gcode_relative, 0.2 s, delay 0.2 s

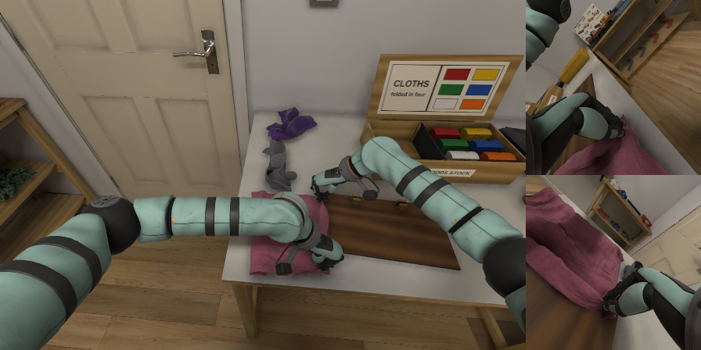R 586 -109 24, 0 0 -100, 23 97 0, 0, tips 12 34 105, 18 42 106, 2 40 105. L 400 -102 13, 0 0 -100, -4 100 0, 0, tips 12 -33 106, 18 -40 105, 4 -40 106. Base. Head 5 38. Camera 159 7 564, 68 7 -73, 9 -100 -1

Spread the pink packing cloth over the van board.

T1 G91 G1 X0.7 Y8.6 Z22.5
T2 G91 G1 X-1.6 Y7.5 Z23.5
